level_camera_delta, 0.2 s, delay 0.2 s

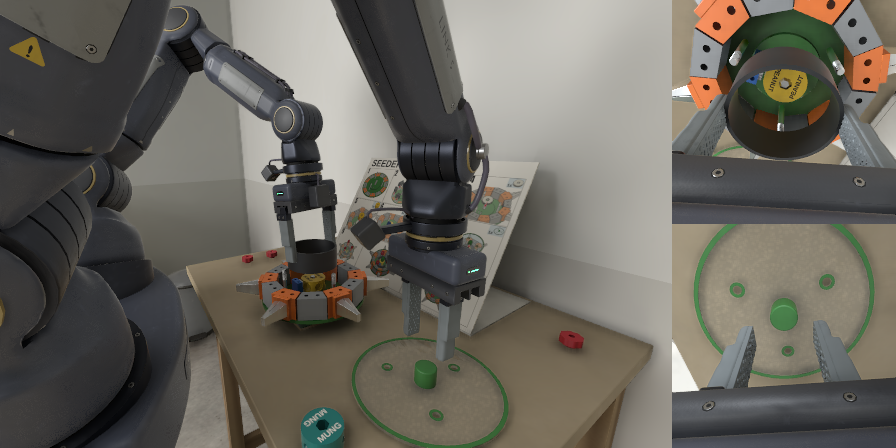R 110 230 344, 0 100 0, -47 0 88, 47. L -46 179 543, 8 99 -9, 67 1 74, 88. Base. Camera 300, 0 24 97, 100 2 0

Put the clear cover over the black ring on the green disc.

R500504500 L500524500500500500490
